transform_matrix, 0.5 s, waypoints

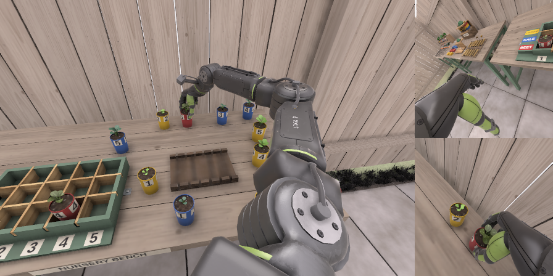R 502 -621 886, 10 18 -98, 89 -46 1, 53, tips 16 16 124, 21 83 126, 4 84 125, -10 40 66, -22 39 60. L 451 327 1038, 1 -1 -100, -100 -9 -1, 96, tips 15 12 123, 21 -106 124, 4 -106 125, -13 -107 122, -28 -104 102. Base. Head -59 38. Camera 66 -75 1287, 41 -68 -61, -85 -52 0
right matrix: 0.445 0.890 0.100 0.502 0.872 -0.456 0.177 -0.621 0.203 0.008 -0.979 0.886; gripper: 0.053; thumb: 0.016 0.016 0.124; index: 0.021 0.083 0.126; middle: 0.004 0.084 0.125; ring: -0.010 0.040 0.066; little: -0.022 0.039 0.060
left matrix: 0.089 -0.996 0.006 0.451 -0.996 -0.089 -0.007 0.327 0.007 -0.005 -1.000 1.038; gripper: 0.096; thumb: 0.015 0.012 0.123; index: 0.021 -0.106 0.124; middle: 0.004 -0.106 0.125; ring: -0.013 -0.107 0.122; little: -0.028 -0.104 0.102
base: 0.000 0.000 0.000
head: -1.025 0.659

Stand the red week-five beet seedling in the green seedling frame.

right matrix: 0.445 0.890 0.099 0.502 0.872 -0.456 0.177 -0.621 0.203 0.008 -0.979 0.887; gripper: 0.030; thumb: 0.017 0.023 0.123; index: 0.021 0.075 0.126; middle: 0.004 0.077 0.125; ring: -0.010 0.040 0.067; little: -0.020 0.039 0.060
left matrix: 0.089 -0.996 0.006 0.451 -0.996 -0.089 -0.009 0.327 0.009 -0.005 -1.000 1.038
